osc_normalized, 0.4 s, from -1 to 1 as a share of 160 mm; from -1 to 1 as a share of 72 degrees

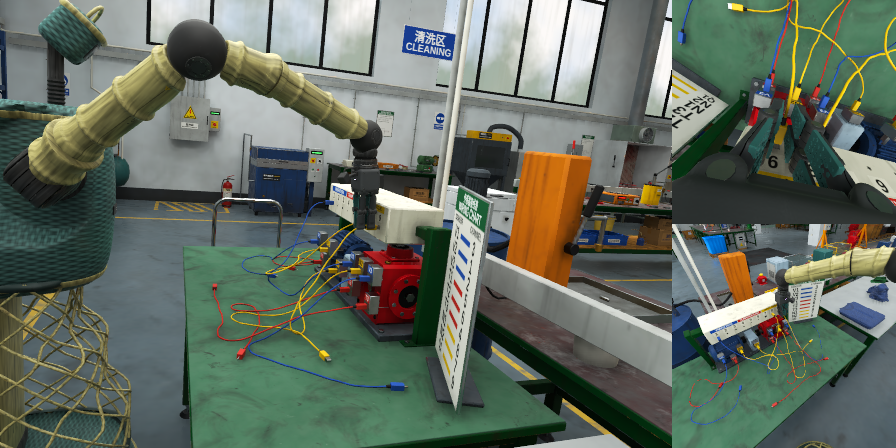R 866 -324 305, 10 1 -100, -2 100 1, 13. Base. Camera 390 -1522 533, 31 93 -18, 95 -29 10

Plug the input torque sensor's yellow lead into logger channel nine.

[0.060, 0.002, -0.002, 0.000, 0.000, 0.000, 1.00, 0.000, 0.000, 0.000]
